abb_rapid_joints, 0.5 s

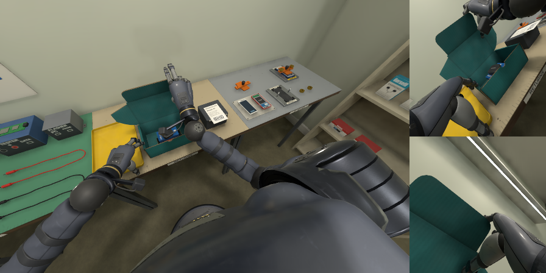R joints 11 14 -29 117 -70 -38 72, 589 -137 240, 96 -8 -25, 25 -3 97, 96, tips 15 -13 123, 23 101 125, 6 106 125, -10 40 66, -21 39 60. L joints 21 45 -50 136 9 -62 44, 439 89 74, 31 -15 -94, -83 43 -35, 96, tips 15 12 123, 24 -105 124, 6 -106 125, -10 -40 66, -21 -40 59. Torso joints 669. Base. Camera 111 -33 568, 50 -26 -83, -47 -88 0
T_ROB_R: MoveAbsJ [10.5,13.9,-28.7,117.4,-70.5,-38.4,72.0], vmax, fine, tool0;
T_ROB_R: g_MoveTo 96.0;
T_ROB_R: Set_thumb [15.1,-12.8,122.8];
T_ROB_R: Set_index [23.1,100.8,125.3];
T_ROB_R: Set_middle [6.1,106.3,125.3];
T_ROB_R: Set_ring [-10.1,39.9,66.4];
T_ROB_R: Set_little [-21.1,38.7,60.0];
T_ROB_L: MoveAbsJ [20.7,45.2,-49.6,136.0,8.9,-62.5,44.0], vmax, fine, tool0;
T_ROB_L: g_MoveTo 96.0;
T_ROB_L: Set_thumb [14.9,12.3,123.0];
T_ROB_L: Set_index [23.7,-104.5,124.3];
T_ROB_L: Set_middle [6.3,-106.2,124.9];
T_ROB_L: Set_ring [-9.8,-40.2,65.9];
T_ROB_L: Set_little [-21.0,-39.6,59.1];
Set_torso [669.0];
Set_base [0.0,0.0,0.0];

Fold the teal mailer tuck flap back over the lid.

T_ROB_R: MoveAbsJ [7.8,14.0,-29.1,116.5,-79.5,-37.6,78.9], vmax, fine, tool0;
T_ROB_R: g_MoveTo 93.9;
T_ROB_R: Set_thumb [15.3,-12.2,123.4];
T_ROB_R: Set_index [23.1,92.4,127.7];
T_ROB_R: Set_middle [5.4,106.3,125.3];
T_ROB_R: Set_ring [-10.2,40.2,66.6];
T_ROB_R: Set_little [-21.4,38.9,60.7];
T_ROB_L: MoveAbsJ [20.9,45.1,-49.7,135.8,9.3,-62.6,43.9], vmax, fine, tool0;
T_ROB_L: g_MoveTo 86.6;
T_ROB_L: Set_thumb [15.0,12.2,122.9];
T_ROB_L: Set_index [23.4,-90.9,127.4];
T_ROB_L: Set_middle [6.3,-106.4,124.9];
T_ROB_L: Set_ring [-9.9,-40.1,65.8];
T_ROB_L: Set_little [-20.8,-39.6,59.3];
Set_base [-0.1,0.0,0.0];
